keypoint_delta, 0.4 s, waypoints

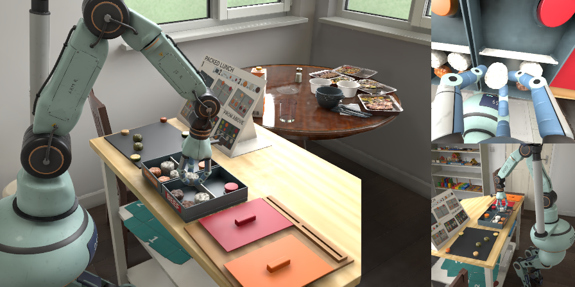R -74 675 1101, -17 98 2, 12 4 -99, 34, tips 0 -40 148, 15 9 147, -14 9 148. Base. Camera 752, 0 45 89, 100 0 0

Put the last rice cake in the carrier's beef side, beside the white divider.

R500528499502501487499500516t500503500i496498498m504498498 B500500500
